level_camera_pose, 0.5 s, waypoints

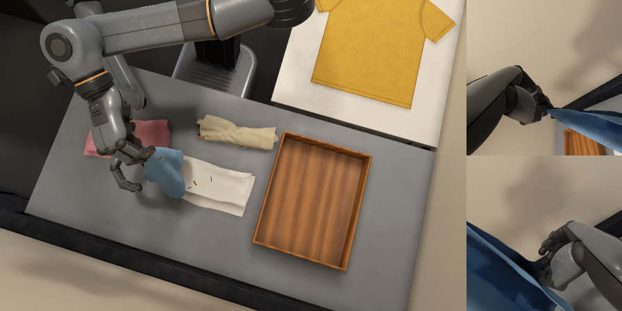R -238 905 120, 68 33 -65, -69 1 -72, 30, tips 17 24 124, 26 70 124, 6 70 125, -15 70 121. L -186 656 143, 46 86 -23, -2 26 96, 0, tips 12 -46 121, 23 -44 123, 6 -53 127, -13 -48 121. Base. Camera 1165, 0 98 20, 100 0 0
R441726280568533435431501428030t500500500i500500500m500500500r500500500 L454664286546586477498526596000t500500500i500500500m500500500r500500500 B500500500

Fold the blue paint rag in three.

R442726279575531442439501421029t500499500m500499500 L453664286t509480491i500511495m500512494
